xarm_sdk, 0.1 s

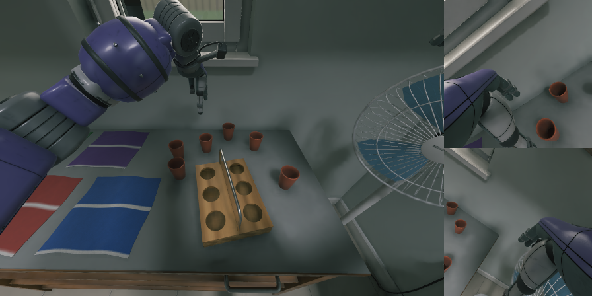R 444 -376 1222, 0 0 -100, 100 0 0, 96, tips 15 -12 123, 21 106 124, 4 106 125, -13 107 122. L 650 67 1034, -1 0 -100, -100 0 1, 84, tips 15 0 125, 23 -98 126, 6 -100 126, -10 -40 65. Base. Head 0 42. Camera 189 0 1250, 74 0 -67, 0 -100 0
right.set_servo_cartesian([443.8, -376.1, 1221.9, -180.0, 0.0, 90.0])
right.set_gripper_position(850)
right.move_thumb(14.9, -12.0, 123.1)
right.move_index(21.1, 105.6, 124.2)
right.move_middle(3.9, 106.3, 125.3)
right.move_ring(-12.6, 106.7, 121.6)
left.set_servo_cartesian([650.4, 67.2, 1034.1, 179.6, 0.0, -90.0])
left.set_gripper_position(748)
left.move_thumb(15.5, 0.4, 125.4)
left.move_index(23.4, -98.3, 126.1)
left.move_middle(6.1, -99.9, 125.7)
left.move_ring(-9.8, -40.2, 65.1)
base.move(0.0, 0.0, 0.0)
head.move(0.1, 42.1)

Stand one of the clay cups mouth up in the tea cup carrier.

left.set_servo_cartesian([665.5, 67.2, 1001.1, 180.1, 0.1, -90.5])
left.set_gripper_position(745)
left.move_thumb(15.4, 3.4, 124.3)
left.move_index(23.4, -98.3, 125.1)
left.move_middle(6.0, -98.9, 124.7)
left.move_ring(-9.8, -40.2, 66.1)
base.move(0.1, 0.1, 0.0)
